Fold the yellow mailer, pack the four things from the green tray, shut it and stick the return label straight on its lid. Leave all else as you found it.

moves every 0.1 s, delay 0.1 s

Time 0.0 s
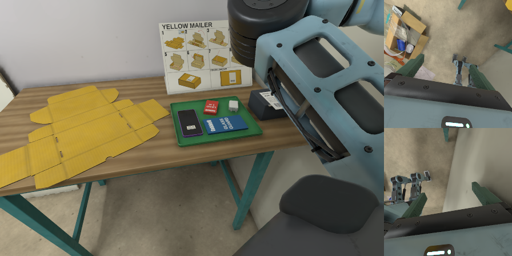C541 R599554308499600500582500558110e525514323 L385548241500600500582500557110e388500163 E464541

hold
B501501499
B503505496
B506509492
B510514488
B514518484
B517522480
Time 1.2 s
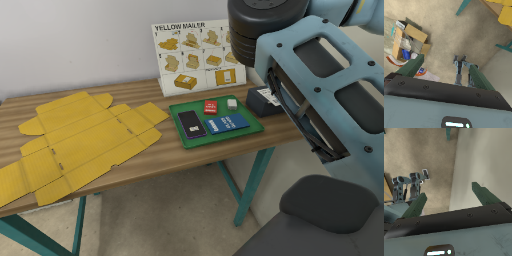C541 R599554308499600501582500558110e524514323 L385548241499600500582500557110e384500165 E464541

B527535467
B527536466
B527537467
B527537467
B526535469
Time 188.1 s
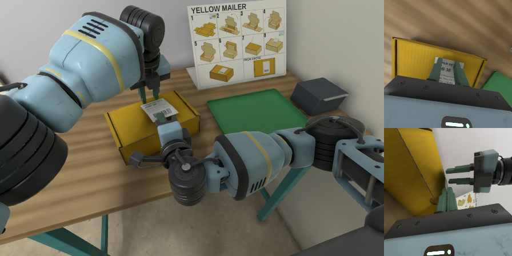C546 R478584342463509592495400507000e573574310 L467587363488597520585500552028e446542281 E483546

L500506500
R500499500500500500512
hold
hold
R500501500
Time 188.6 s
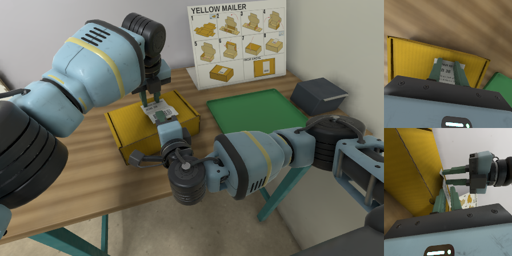C546 R477584342463509592495400508013e573573310 L467588363488597521586500552028e445543281 E483546

R501501498
R507500490
R512499480
R515501475
R515505477500500500497e508505496
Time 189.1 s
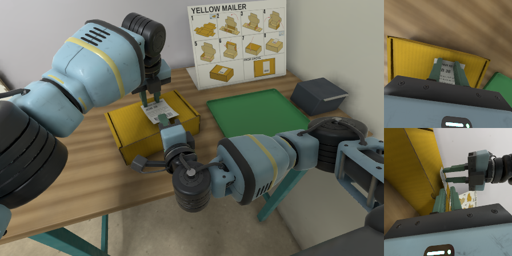C546 R481584336463509592495400508013e575576309 L467588363488597521586500552028e445543281 E483546

R512512486499500500500e508505497
R508517496498500499497e508505497
R505518504497500498500
R503515508497500498500
R499511510
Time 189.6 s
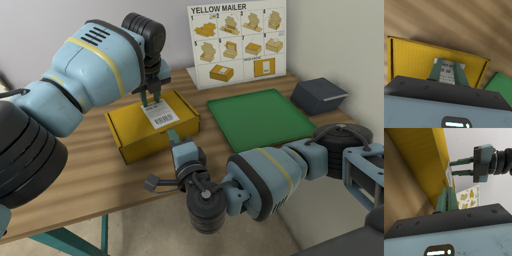C546 R486591332463512592493401511004e579578307 L467588363488597521586500552028e445543281 E483546

R496505510 L500503499
R496501507 L503503494
L508503486e482505500
L513504479e477506498
L515504475
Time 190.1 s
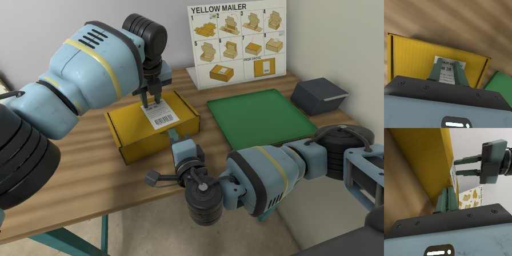C546 R485593335463514592493401512004e579578307 L469589360487597521585500552028e439545281 E483546

L516503474
L516503474
L514503477
L512503480
L509503485
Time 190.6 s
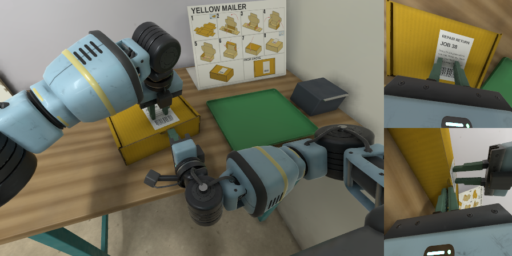C546 R485593335463514592493401512004e579578307 L476589348487597522585500552028e433547280 E483546

L507502490
L504502494
hold
hold
hold
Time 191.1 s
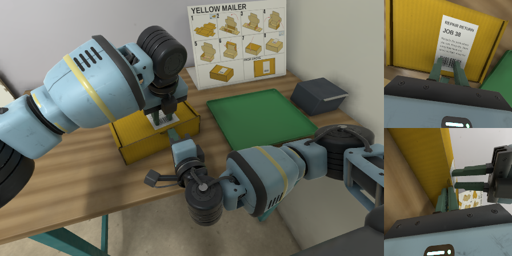C546 R485593335463514592493401512004e579578307 L479589344488597521585500552028e431549280 E483546

R502500497 L501493500
R504500494500500500505 L500484500500501500504
R506501491 L498477500
R508500491500499500511 L494477497500500500509e495486500
R512499493500495501500 L482476490e480486497
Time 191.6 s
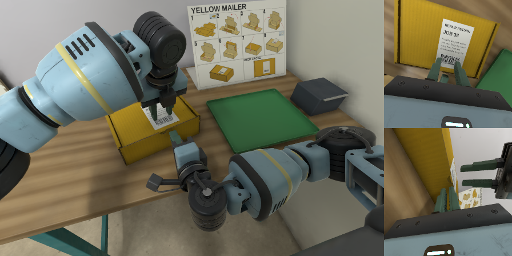C546 R488593332462514592493401512019e581578306 L478581343488597521586500551038e431544280 E483546

R516499495499491501510 L469476484500500500506e464485492
R518499497499489501500 L460477480e456479488
R517498498499489501511 L459479478500500500506e455476484
R515498499500491501500 L465484480e464483485
R511499500500493501500 L473489485e475488488
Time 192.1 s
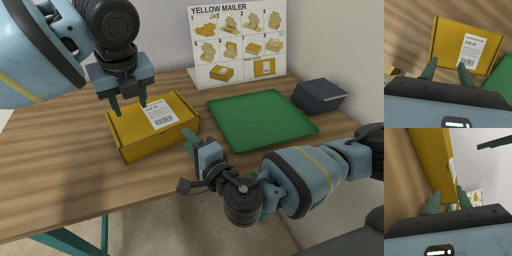C546 R496592330446514583493401512040e600572303 L459570333488597522586499551050e409535273 E483546

R506500500500496501500 L485495492e485493492
Le496497498
hold
R500499501500500500500
hold
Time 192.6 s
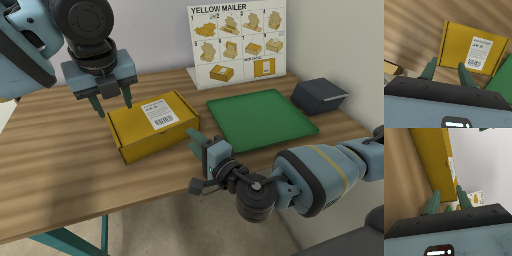C546 R498592330443513581493401512040e603570301 L456568331488597521586499551050e405533271 E483546

R499500500500500500497 L500501503499500500496
R494500501500504499500 L505506517
R488501501500509499497 L511512533500500500496
R483502501501512499500e459515512 L515517543
R482502501501513499497e456515511 L516518546500500501496
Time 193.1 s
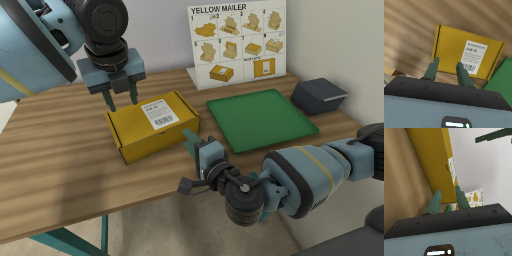C546 R493592330452514587493401512034e593574305 L459573343488597520586500551042e416535276 E483546

R485501502500511498500 L516518543
R488502504500508499497 L517519538501501500496
R490501508 L516520529
R492501510500501500497 L514522521501500500496
R494500509 L510520513
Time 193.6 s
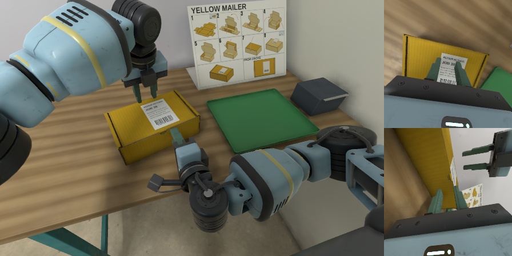C546 R487593334464514592493401512025e580578307 L468583361488597520586500551030e441538281 E483546

R496500507500500500497 L505517506
L501514502
R499500501500500500497 L501511500
L503506497
R500501500500500500497 L505506493
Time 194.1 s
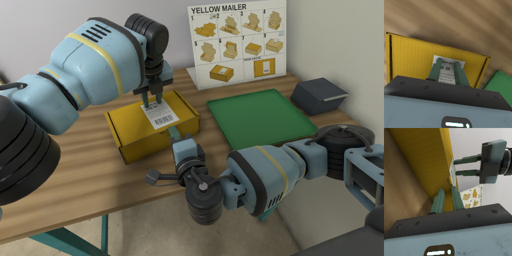C546 R486593336464514592493401512019e579578307 L469588362487597521586500551030e444541281 E483546

L510507485e483502499
R500501501500500500497 L514507477499501500500
L517507471
R500501503499500499497 L519507469
L519507469
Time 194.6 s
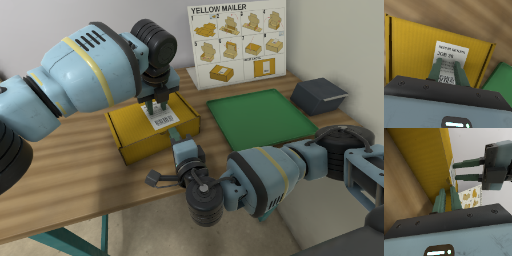C546 R486593335463513592493401512011e580578307 L475589352487596523586500551030e433542281 E483546

R499501503500500500497 L518507471
R499501503 L514507477
L511507484
L507507490
hold
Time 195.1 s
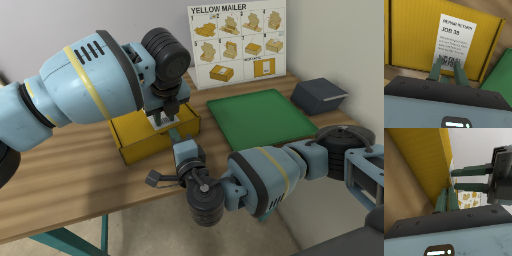C546 R486593335463513592494401511006e580578307 L480589343487596523586500551030e430543280 E483546

hold
R499502503499501499504
R499502503499501499504
R499502503500500499504
R499500503500500500497
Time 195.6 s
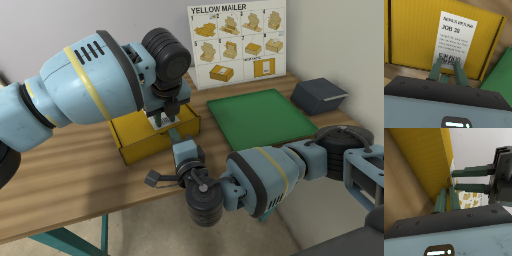C546 R486593335464513592493401512009e579578307 L480589343487597522586500551030e430543280 E483546

hold
hold
R502503499 L502497498
R504503495499500499507 L501488498498500499503e500489500
R506501492499499499500 L498479498
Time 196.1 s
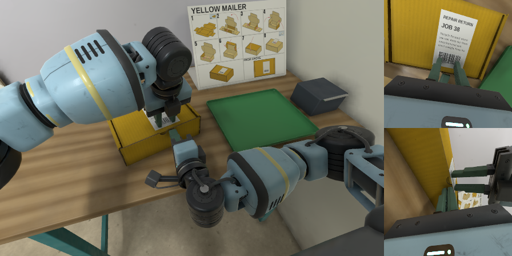C546 R487593334464514592493401512005e580578307 L481587342488597521586500551030e430541280 E483546

R508499491500498500515e509496499 L492476496500500500508
R512499493500494501500e521492498 L480475491
R515499495500491501511e533489496 L466474486500500500506
R517499496499489501500e539486493 L457476483
R516497497499489502510e539485491 L456478482499500500506
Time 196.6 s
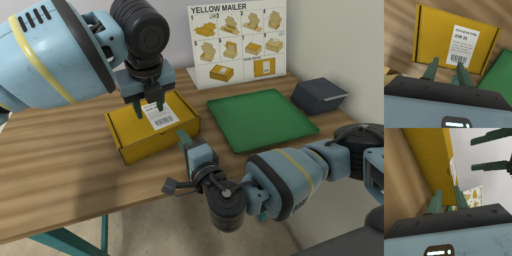C546 R494593330453514587493401512031e593574305 L468574336488597521586500551044e417535276 E483546

R513499498499491501500e532487492 L462484484
R509499499500493501500 L471488488
L484494494
L495498498
hold
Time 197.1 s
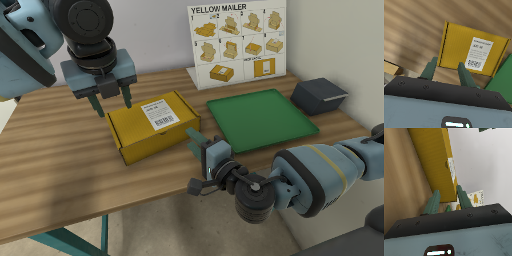C546 R498592329444513582493401512041e602570302 L455568331488597521586500551050e405533271 E483546

hold
R501500500
hold
hold
hold
